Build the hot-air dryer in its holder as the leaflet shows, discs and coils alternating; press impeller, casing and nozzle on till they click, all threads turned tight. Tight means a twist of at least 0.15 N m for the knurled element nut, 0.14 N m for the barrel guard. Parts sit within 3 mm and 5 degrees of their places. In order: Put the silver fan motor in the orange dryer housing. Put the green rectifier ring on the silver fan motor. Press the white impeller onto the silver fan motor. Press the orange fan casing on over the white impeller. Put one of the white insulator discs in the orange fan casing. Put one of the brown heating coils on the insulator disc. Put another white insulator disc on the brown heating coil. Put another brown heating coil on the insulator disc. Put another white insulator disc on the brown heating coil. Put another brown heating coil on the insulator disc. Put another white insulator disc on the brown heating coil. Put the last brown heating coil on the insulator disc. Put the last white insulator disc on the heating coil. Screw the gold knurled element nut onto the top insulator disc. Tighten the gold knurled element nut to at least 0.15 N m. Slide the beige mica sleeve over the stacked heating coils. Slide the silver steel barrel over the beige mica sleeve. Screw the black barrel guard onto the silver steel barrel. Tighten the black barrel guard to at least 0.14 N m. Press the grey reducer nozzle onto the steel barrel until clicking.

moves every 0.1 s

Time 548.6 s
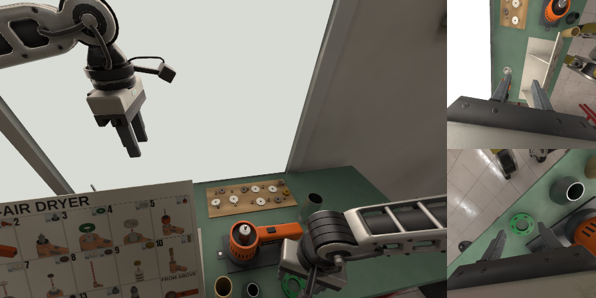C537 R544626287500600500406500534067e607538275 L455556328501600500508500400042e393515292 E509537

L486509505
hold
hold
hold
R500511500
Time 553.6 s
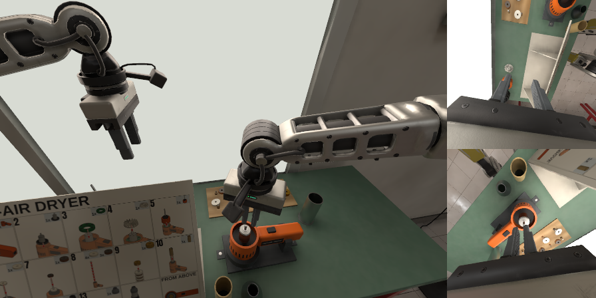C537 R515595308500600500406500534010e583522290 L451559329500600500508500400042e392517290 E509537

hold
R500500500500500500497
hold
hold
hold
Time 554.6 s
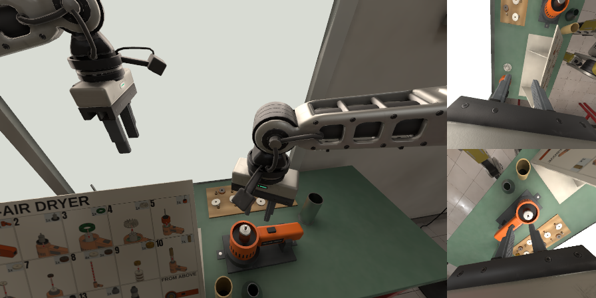C537 R521586308500600500407500538040e589518287 L454551324500600500508500400042e393514290 E509537

R541476499500515500540 L518477468
R542479498500517500529 L520480466
R543481498499517500500 L519482465
R543482499499517499500e529492471 L518486467e508483500
R543483499500518499500e526493470 L515493473
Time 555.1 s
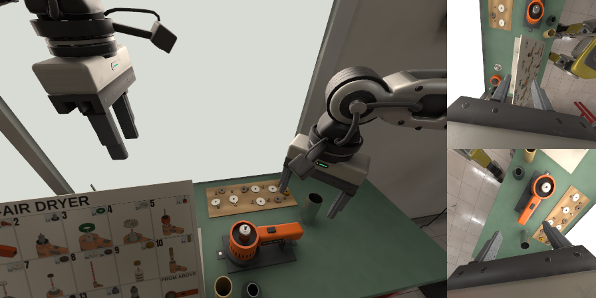C537 R544574307500600500423500564085e607513272 L464540306500600501508501400042e396506290 E509537

R544483499500518500500e525496468 L511498480499500500500
R544484499500518500500 L506500490
R545485499500517499500 L502500497
R545486499499517499500
R544487499499518500500
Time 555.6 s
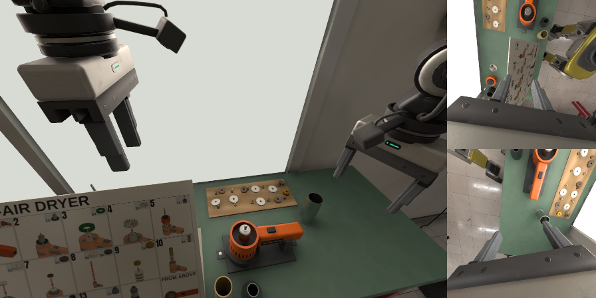C537 R569565306500600500449500586085e619513254 L467540301500600500508500400042e398504291 E509537

R544490499500518500500
R543494499500517499500
R534501499500517499500
R523507499500517499500
R511507500500510500500
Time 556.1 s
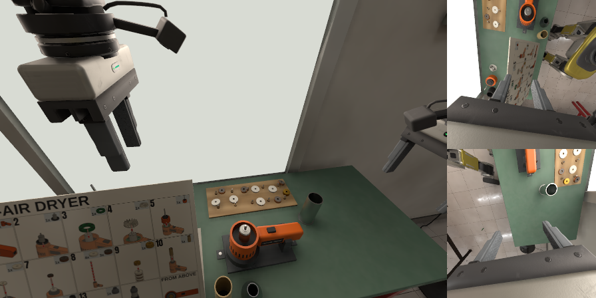C537 R588564305500600500480500598085e625517243 L466540301500600500508500400042e398504291 E509537

R503503500500503500500
R500500500
hold
hold
hold
B499500498
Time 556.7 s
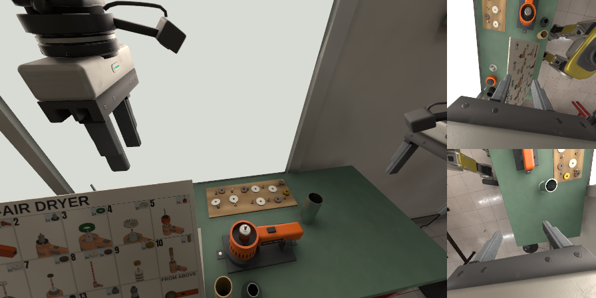C537 R589565305500600500483500598085e625518243 L466540301500600500508500400042e398504291 E509537

B498500493
B496500485
B494500477
L501500500 B491500469
B489500461
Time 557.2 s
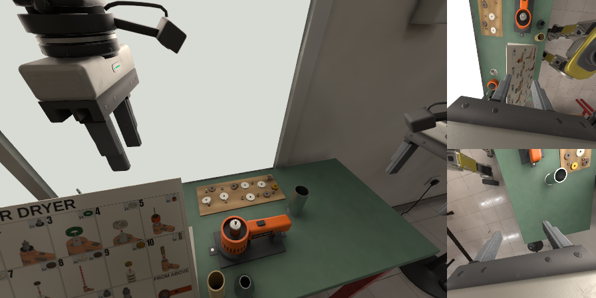C537 R589565305500600500482500598085e625518245 L467540301500600500508500400042e397504290 E509537

R501500499 B487501454
B486501448
R500500499 B484501442
B482501437
B481501432
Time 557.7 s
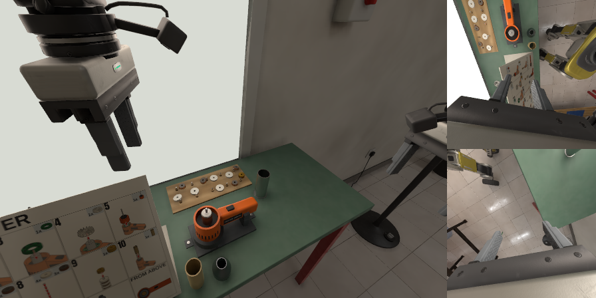C537 R589565304500600500482500598085e625518247 L467540301500600500508500400042e396504289 E509537

B480501427
R500500500 L501500500 B479502424
B478502422
B477502420
B477501418
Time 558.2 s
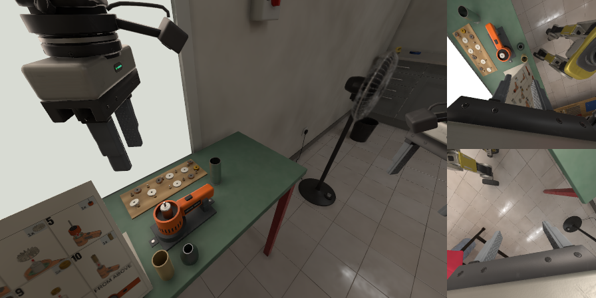C537 R589565304500600500482500598085e625518247 L467540301500600500508500400042e396503289 E509537

B477501417
B478502418
B478502420
B478502422
B479501424
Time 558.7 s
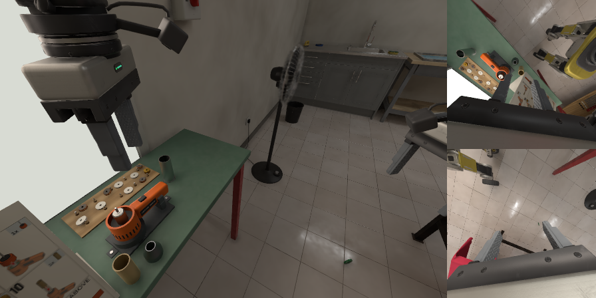C537 R589565304500600500482500598085e625518247 L467540301500600500508500400042e396503289 E509537

B480501428
B481501432
B482501437
L499500500 B484501443
B486501449
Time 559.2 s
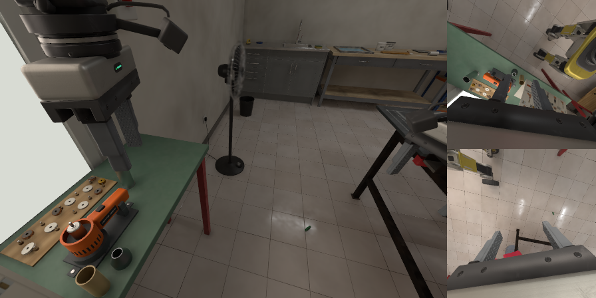C537 R589565304500600500482500598085e625518246 L467540301500600500508500400042e397503290 E509537

B488501455
B490500462
L499500500 B492500470
R500500501 B494500478
R499500501 B496500486
